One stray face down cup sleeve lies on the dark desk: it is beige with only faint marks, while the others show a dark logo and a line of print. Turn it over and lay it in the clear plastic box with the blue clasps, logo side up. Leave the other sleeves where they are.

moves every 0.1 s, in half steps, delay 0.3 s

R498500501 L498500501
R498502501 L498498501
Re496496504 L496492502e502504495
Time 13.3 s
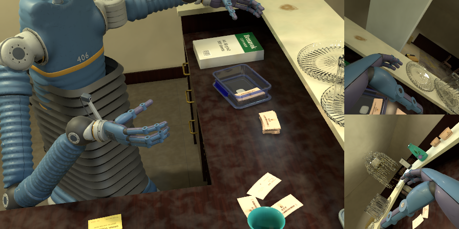C533 R467667506593483531532498405116t515473639i523611642m506611642r489611637e331767541 L547655638557534426424487436116t515527639i523389642m506389642r489389637e529669773

R498504501e493492508 L496486502e501506493
Re488486513 L496480502e501498493
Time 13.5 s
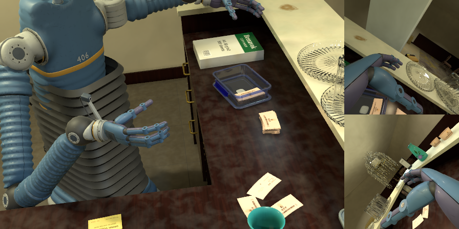C533 R467667506593483531531498405116t515473639i523611642m506611642r489611637e331767541 L547655638557534426424487436116t515527639i523389642m506389642r489389637e529669773

Re485484514 L496476502e499492494
R497504499e484478517 L497470499499500498500e499484494
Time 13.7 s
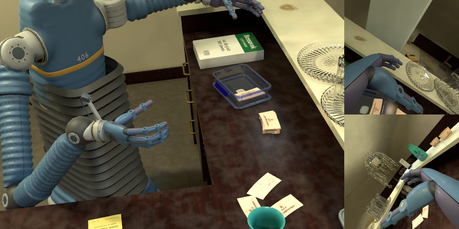C533 R467667506593483531531498405116t515473639i523611642m506611642r489611637e330767541 L547654638557534426424487436116t515527639i523389642m506389642r489389637e529670773

Re480476519 L497468499e498480496
Re479472520 L498462501e498474496
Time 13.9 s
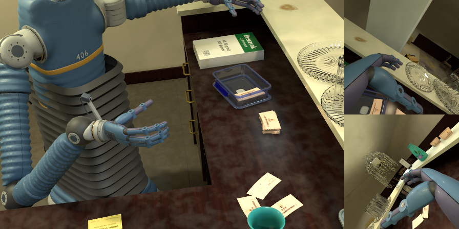C533 R467667506593483531532498405116t515473639i523611642m506611642r489611637e329766542 L547651638557535426425487436116t515527639i523389642m506389642r489389637e529670772

Re477470521 L498460501e496472497
Re477468521 L498460501e496470497
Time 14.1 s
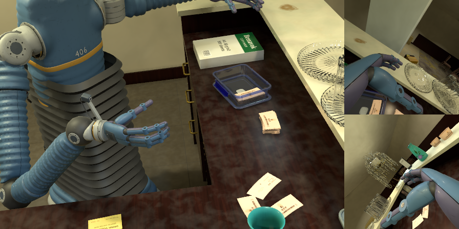C533 R467667506593483531532498405116t515473639i523611642m506611642r489611637e328763544 L547648638557534426424487436116t515527639i523389642m506389642r489389637e529668772

Re479466520 L498458501e497470495
Re478466518 L497458499e497470495
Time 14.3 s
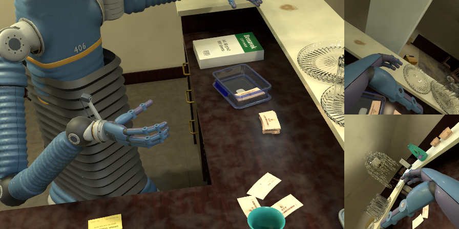C533 R467667506593483531532498405116t515473639i523611642m506611642r489611637e326761546 L547643638557534426424487436116t515527639i523389642m506389642r489389637e529665772

R498502501e479464517 L497460499e497468495
Re479464517 L498460501e496468497
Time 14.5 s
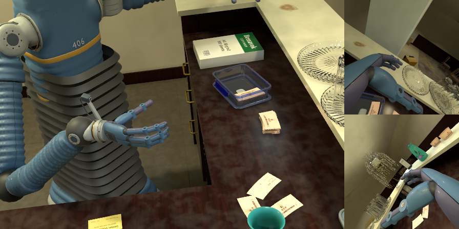C533 R467667506593483531532498405116t515473639i523611642m506611642r489611637e323757548 L547639638557534425424487436116t515527639i523389642m506389642r489389637e528662771

Re479462517 L498464501e496468497
R498502501e480464514 L498466501e496470497
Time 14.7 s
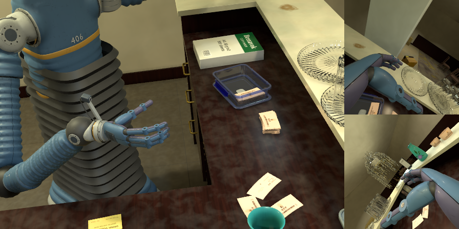C533 R467667506593483531531498405116t515473639i523611642m506611642r489611637e321754550 L547634638557534425424487436116t515527639i523389642m506389642r489389637e528659771

Re483468511 L498470501e498474496
Re487474509 L498476501e498480496
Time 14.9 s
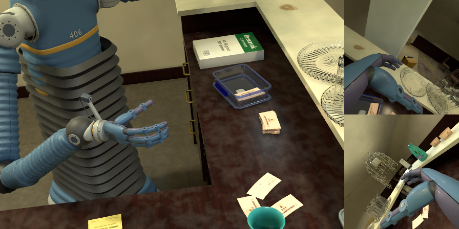C533 R467667506593483531531498405116t515473639i523611642m506611642r489611637e319750551 L547630638557534425424487436116t515527639i523389642m506389642r489389637e528655771

R498500501e490480507 L497480499e500486496
Re493484504 L497484499
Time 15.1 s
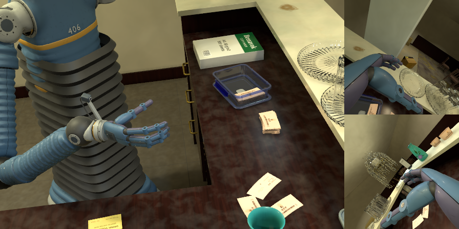C533 R467667506593483531532498405116t515473639i523611642m506611642r489611637e317746553 L547626638557534426424487436116t515527639i523389642m506389642r489389637e527652770

L498490501
L498496501e501506497
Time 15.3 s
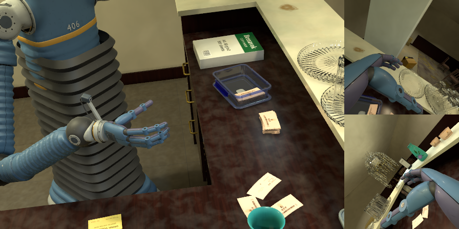C533 R467668506593483531532498405116t515473639i523611642m506611642r489611637e315743554 L547624638557534426424487436116t515527639i523389642m506389642r489389637e527650770

Le501510493
hold
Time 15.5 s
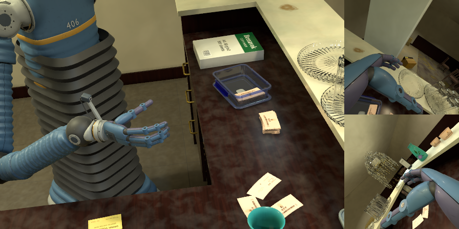C533 R467667506593483531531498405116t515473639i523611642m506611642r489611637e314741555 L547623638557534426424487436116t515527639i523389642m506389642r489389637e527649770

hold
hold
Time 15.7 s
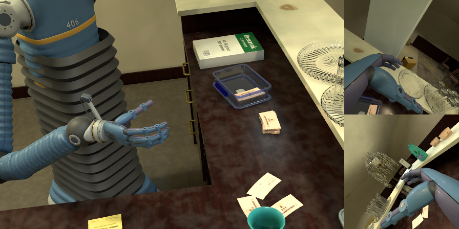C533 R467668506593483531531498405116t515473639i523611642m506611642r489611637e314741555 L547623638557534426424487436116t515527639i523389642m506389642r489389637e527649770

Rt518506502i501517494m499514498r498514496
Rt518503499m499517496r498515496
Rt518504499i501516493m499517495r498512497
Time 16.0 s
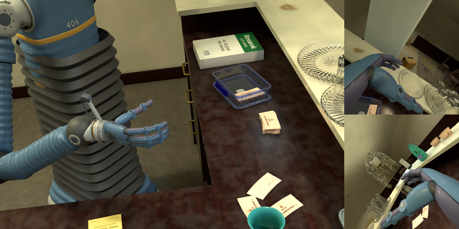C533 R467667506593483531531498405116t515473639i523611642m506611642r489611637e314741555 L547623638557534426424487436116t515527639i523389642m506389642r489389637e527649769

Rt517504498i501510495m500513496r499507498
Rt518506500m500509498r499506499
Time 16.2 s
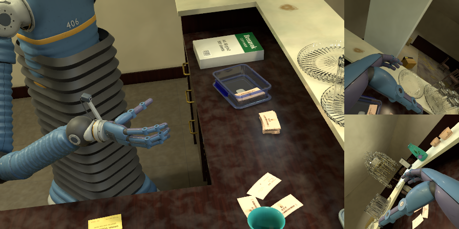C533 R467667506593483531531498405116t526476640i524622639m505620641r488620635e314741555 L547622638557534426424487436116t515527639i523389642m506389642r489389637e527649769

Rt517507499m500507499r500506499
Rt517509498m500506499r500505499
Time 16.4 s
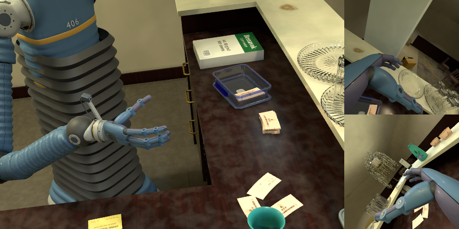C533 R467667506593483531531498405116t537478639i524630635m505630638r487627634e314741555 L547622638558534426424487436116t515527639i523389642m506389642r489389637e527649769

Rt516508496m500506499
Rt516510496m500506499
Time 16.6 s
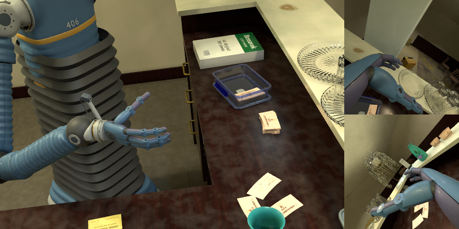C533 R467667506593483531531498405116t550481639i525635633m505637636r487632633e314741555 L547622638558534426424487436116t515527639i523389642m506389642r489389637e527649769

Rt515514496m500506498
Rt514517496m500506498
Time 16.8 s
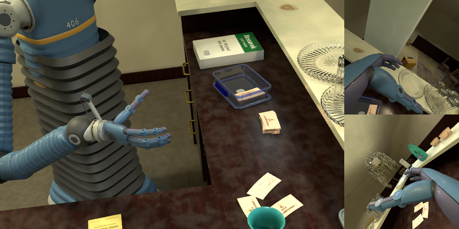C533 R467667506593483531532498405116t561487637i525635633m505641636r487635632e314741555 L547622638558534426424487436116t515527639i523389642m506389642r489389637e527649769

Rt514515495m500506498
Rt513514494m500505498
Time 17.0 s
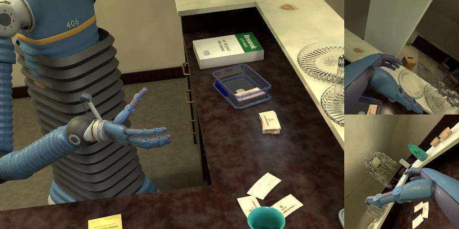C533 R467667506593483531532498405116t572493634i525635633m505645635r487636632e314741555 L547622638558534426424487436116t515527639i523389642m506389642r489389637e527649769

Rt512513493m500505498
Rt510514492m500505497
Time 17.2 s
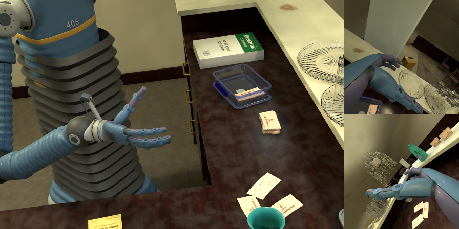C533 R467667506593483531532498405116t581505631i525635633m505650633r487636632e314741555 L547622638558534426424487436116t515527639i523389642m506389642r489389637e527649769

R496500500t509517492m500504498
Rt508513491
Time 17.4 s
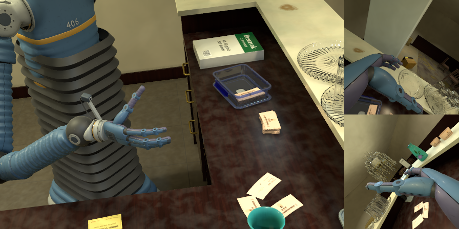C533 R467667506593483531532498405116t591513627i525635633m505653632r487636632e314741555 L547622638558534426424487436116t515527639i523389642m506389642r489389637e527649769

R496500502t509507489
Rt509503488
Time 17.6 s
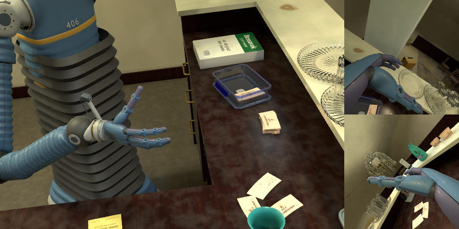C533 R467667506593483531532498405109t598522621i525635633m505657630r487636632e314741555 L547622638558534426424487436116t515527639i523389642m506389642r489389637e527649769

Rt509500487
Rt509501487
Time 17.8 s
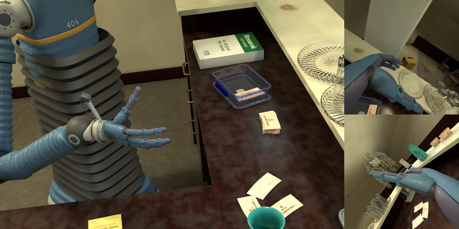C533 R466667506593483531532498405100t604531615i525635633m505658630r487636632e314741554 L547622638557534426424487436116t515527639i523389642m506389642r489389637e527649769

R503506501496502500500t508502487
R513516503486504503500t508504487
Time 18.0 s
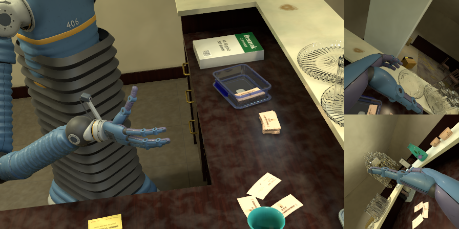C533 R466667506593483531532498405099t610533607i525635633m505658630r487636632e314741555 L547622638557534426424487436116t515527639i523389642m506389642r489389637e527649769

R524526503479504506500t507505487
R533536503471506510500t506505489
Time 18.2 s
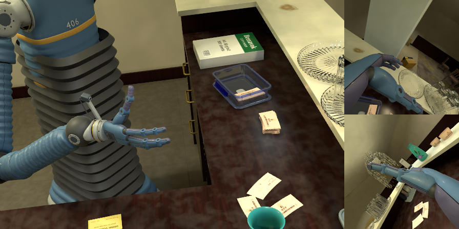C533 R466667506593483531531498405099t616533598i525635633m505658630r487636632e314741555 L547622638557534426424487436116t515527639i523389642m506389642r489389637e527649769

R538542503466506513500
R540544504464506514500e520496495
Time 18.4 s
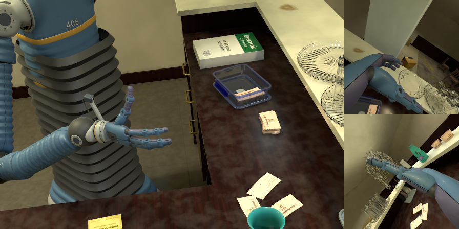C533 R469669507594486531530493405096t621536589i525635633m505658630r487636632e314741555 L547622638557534426424487436116t515527639i523389642m506389642r489389637e527649770

R539544503465504515500e523498497
R540546504465502515500e526498498
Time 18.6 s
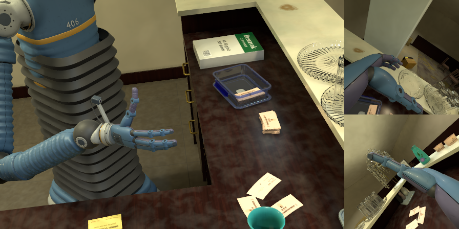C533 R472674507595493530528484406092t625539581i525635633m505658630r487636632e315740554 L547622638558534426424487436116t515527639i523389642m506389642r489389637e527649769

R542546503466502517500e521490487
R542546503466500517500e517482476
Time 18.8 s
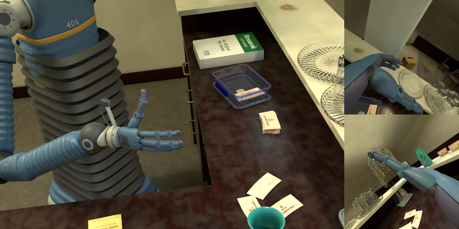C533 R477679507596502528528473408092t626540580i525635633m505658630r487636632e317740553 L547622638558534426424487436116t515527639i523389642m506389642r489389637e527649769

R541548502467498519500e516480474
R541550502468496521500e514474466
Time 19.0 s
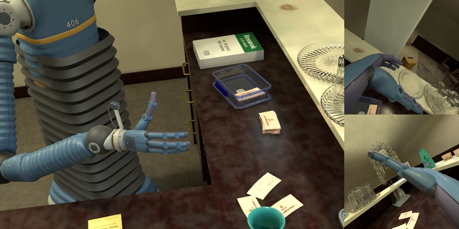C533 R481684507596511527529463412092t626540580i525635633m505658630r487636632e319740553 L547622638557534426424487436116t515527639i523389642m506389642r489389637e527649770

R542548503470494520500
R541548502470492520500
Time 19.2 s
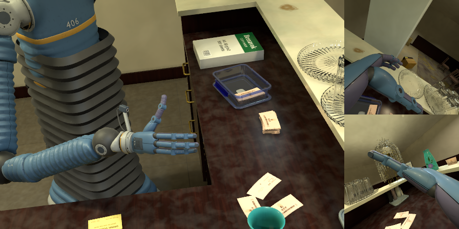C533 R486689508595520525532455417092t626540580i525635633m505658630r487636632e321738550 L547622638558534426424487436116t515527639i523389642m506389642r489389637e527649770

R540548500471490522500
R538548501471488522500
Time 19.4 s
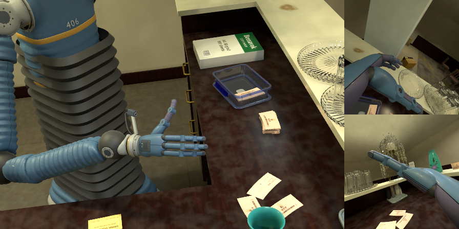C533 R491695508592530524537448423092t626540580i525635633m505658630r487636632e323736547 L547622638558534426424487436116t515527639i523389642m506389642r489389637e527649770

R538550501471486522500
R538550501472484521500
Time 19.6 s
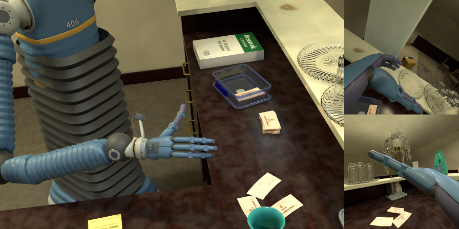C533 R495701508589539523543443430092t626540580i525635633m505658630r487636632e324731542 L547622638558534426424487436116t515527639i523389642m506389642r489389637e527649770

R536546500474482520500
R531542500476482519500
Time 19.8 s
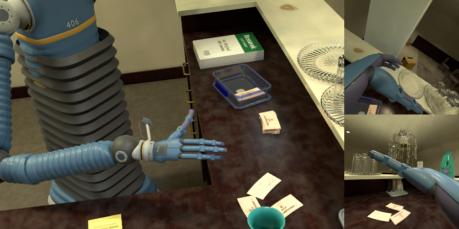C533 R499706508585548522550439439092t626540580i525635633m505658630r487636632e325723534 L547622638558534426424487436116t515527639i523389642m506389642r489389637e527649770

R530538501479482517500
R525534501483484515500
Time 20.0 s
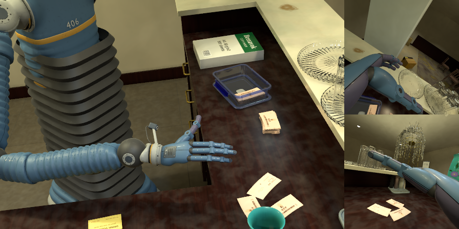C533 R503712508580556522558437448092t626540580i525635633m505658630r487636632e327714527 L547622638558534426424487436116t515527639i523389642m506389642r489389637e527649770

R521530501484484513500
R518528500484484513500
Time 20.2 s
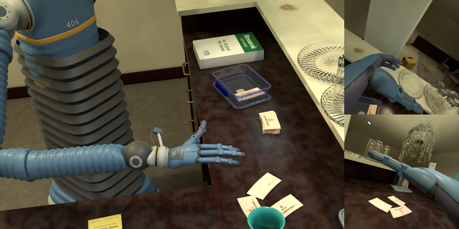C533 R506717508575563521565437457092t626540580i525635633m505658630r487636632e329703519 L547622638558534426424487436116t515527639i523389642m506389642r489389637e527649770

R518526500486484512500
R518528500488484511500e572368475
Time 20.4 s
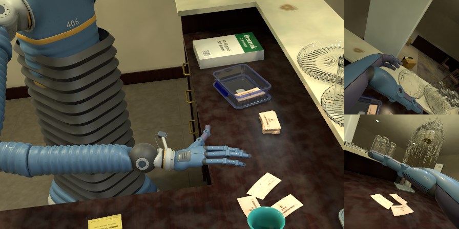C533 R509720508570568522570438465092t626540580i525635633m505658630r487636632e333691513 L547622638558534426424487436116t515527639i523389642m506389642r489389637e527649770

R516528501486482512500e574382487
R518532500484478513500e591384499
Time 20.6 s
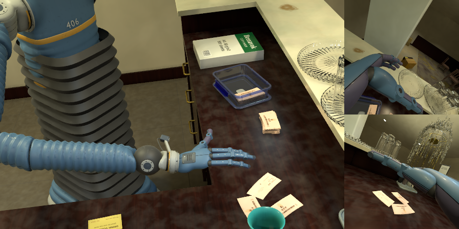C533 R511723508566572522575439473092t626540580i525635633m505658630r487636632e338678509 L547622638558534426424487436116t515527639i523389642m506389642r489389637e527649770

R521538501481474512500e605388512
R522538500479470513500e613406524
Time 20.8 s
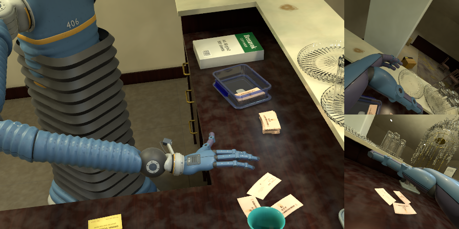C533 R513726507563575522578441480092t626540580i525635633m505658630r487636632e345665506 L547622638558534426424487436116t515527639i523389642m506389642r489389637e527649770

R521538501479468513500e604430533
R519538502479468511500e601456536
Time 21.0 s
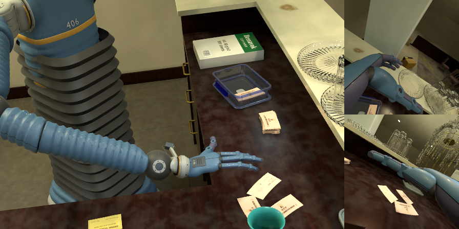C533 R515730507558578522581443490092t626540580i525635633m505658630r487636632e353654505 L547622638558534426424487436116t515527639i523389642m506389642r489389637e527649770

R518534500479468508500e589474538
R514528502485472505500
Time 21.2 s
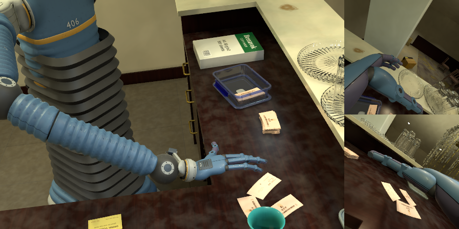C533 R517734507552582523584446503092t626540580i525635633m505658630r487636632e364644508 L547622638558534426424487436116t515527639i523389642m506389642r489389637e527649770

R510522502489478505500
R504514500493488504500
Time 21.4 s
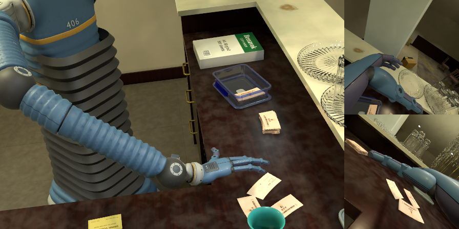C533 R519738507547585522584449517092t626540580i525635633m505658630r487636632e374639511 L547622638558534426424487436116t515527639i523389642m506389642r489389637e527649769

hold
hold
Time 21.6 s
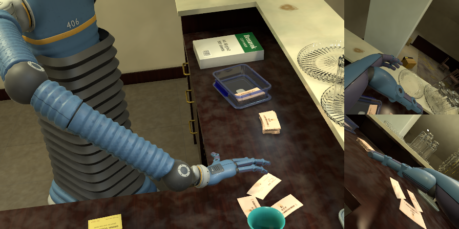C533 R520740507543587522583452528092t626540580i525635633m505658630r487636632e382638514 L547622638558534426424487436116t515527639i523389642m506389642r489389637e527649770

R498500501
hold
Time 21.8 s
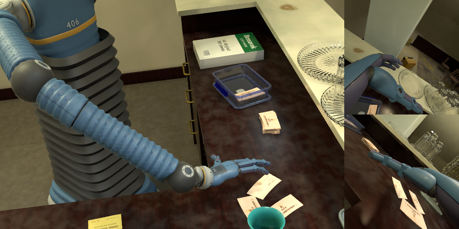C533 R521742507541588522582453532092t626540580i525635633m505658630r487636632e385638516 L547622638558534426424487436116t515527639i523389642m506389642r489389637e527649770

R498510501
R500532500
R503552501
R503560501
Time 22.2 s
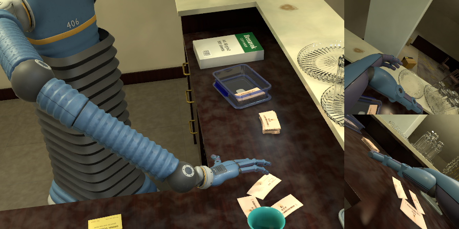C533 R521742507541588522583453532092t626540580i525635633m505658630r487636632e386638517 L547622638558534426424487436116t515527639i523389642m506389642r489389637e527649770

R500554500
R498542501
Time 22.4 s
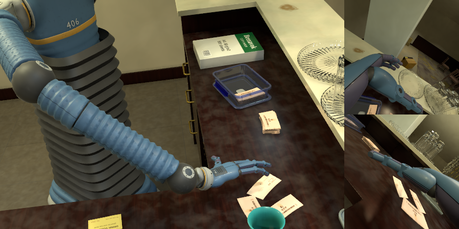C533 R521744507541588522583453532092t626540580i525635633m505658630r487636632e386640517 L547622638557534426424487436116t515527639i523389642m506389642r489389637e527649770

R498528501
R500512500
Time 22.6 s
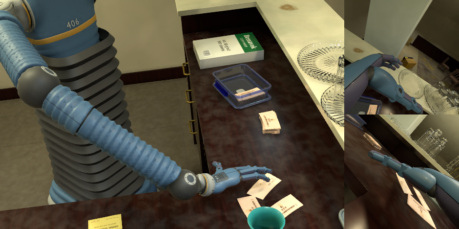C533 R522750507541588522583454532092t626540580i525635633m505658630r487636632e388645518 L547622638557534426424487436116t515527639i523389642m506389642r489389637e527649770

R498506501
Ri500499501r499499500
